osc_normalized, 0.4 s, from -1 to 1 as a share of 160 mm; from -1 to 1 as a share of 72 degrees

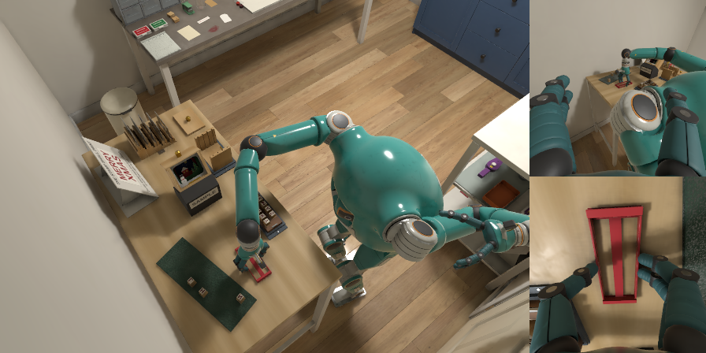R 509 68 16, 0 0 -100, 96 27 0, 55, tips 0 -37 145, 12 36 146, -12 36 146. L 0 302 310, 94 -32 -9, -32 -95 -2, 126, tips 0 75 145, 12 -74 147, -12 -74 147. Base. Camera 580 531 1245, -15 -53 -84, -94 33 -3

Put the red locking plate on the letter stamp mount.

[0.002, 0.003, 0.278, 0.000, 0.000, 0.000, 0.36, 0.000, 0.000, 0.000, 0.000, 0.000, 0.000, 0.000, 0.000, 0.000, 0.000, 0.000, 0.000, 0.000, 0.000, 0.000, -1.00, 0.000, 0.000, 0.000, 0.000, 0.000, 0.000, 0.000, 0.000, 0.000, 0.000, 0.000, 0.000]
